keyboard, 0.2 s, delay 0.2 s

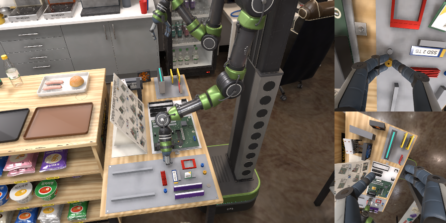R -65 662 1460, 0 100 0, 86 0 51, 65, tips 0 -42 145, 12 40 146, -12 40 146. L -44 1044 822, 0 100 0, 11 0 -99, 6, tips 0 11 145, 12 -12 146, -12 -12 146. Base. Camera 1068, -3 65 76, 100 4 0

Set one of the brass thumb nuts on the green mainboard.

L> d31 r10 w20 x6
